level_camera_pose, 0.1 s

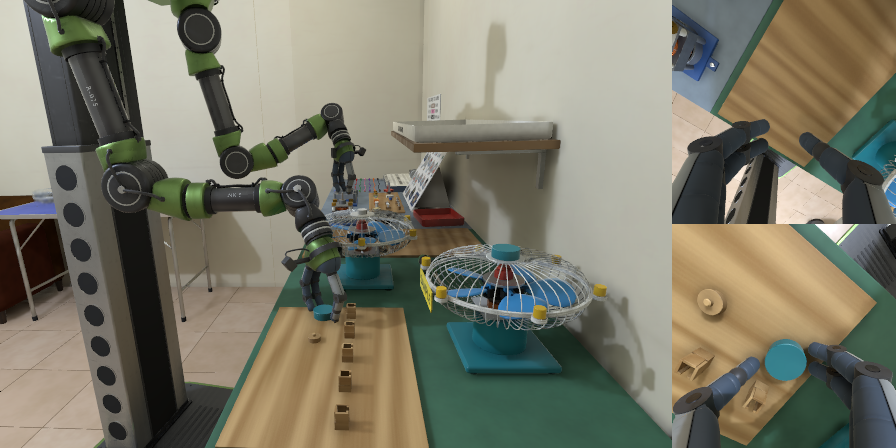R -36 380 761, 0 100 0, -59 0 81, 53, tips 0 -35 145, 12 34 147, -12 34 146. L 21 223 1306, 0 100 0, 45 0 -89, 32, tips 0 25 145, 12 -24 146, -12 -24 146. Base. Camera 407, -1 25 97, 100 3 0
R491595440500600500441500581053t500500500i500500500m500500500 L505556577500600500545500411032t500500500i500500500m500500500 B500500500

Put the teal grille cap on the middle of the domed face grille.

R491595440500600500441500581043t500505500i500495500m500495500
